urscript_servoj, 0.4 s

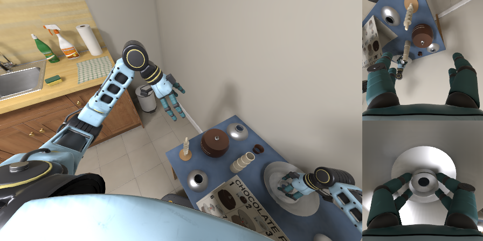R joints -16 58 -4 93 58 -71 -146, 350 -465 824, 2 2 -100, -87 50 -1, 45, tips 19 -28 130, 19 33 131, -19 33 131, -19 -28 131. L joints 44 38 -26 116 80 -100 -111, 454 115 1153, 13 -51 -85, 97 24 0, 112, tips 19 66 131, 19 -66 131, -19 -66 131, -19 66 131. Torso joints 811. Base. Camera 125 17 1502, 57 15 -80, 26 -97 0
servoj([-0.2799, 1.0207, -0.0664, 1.6228, 1.0165, -1.2379, -2.5403]) # right
rq_move(153) # right
set_thumb([0.019, -0.028, 0.130]) # right
set_index([0.019, 0.033, 0.131]) # right
set_middle([-0.019, 0.033, 0.131]) # right
set_ring([-0.019, -0.028, 0.131]) # right
servoj([0.7648, 0.6593, -0.4492, 2.0246, 1.3885, -1.7488, -1.9411]) # left
rq_move(0) # left
set_thumb([0.019, 0.066, 0.131]) # left
set_index([0.019, -0.066, 0.131]) # left
set_middle([-0.019, -0.066, 0.131]) # left
set_ring([-0.019, 0.066, 0.131]) # left
set_torso([0.811])
set_base([0.000, 0.000, 0.0000])

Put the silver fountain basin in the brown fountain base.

servoj([-0.2446, 1.0270, -0.0739, 1.6286, 1.0233, -1.2705, -2.5324]) # right
rq_move(187) # right
set_thumb([0.018, 0.003, 0.117]) # right
set_index([0.019, -0.016, 0.106]) # right
set_middle([-0.019, -0.016, 0.105]) # right
set_ring([-0.019, 0.020, 0.103]) # right
servoj([0.7635, 0.6602, -0.4486, 2.0256, 1.3886, -1.7483, -1.9415]) # left
set_base([0.000, 0.000, 0.0002])
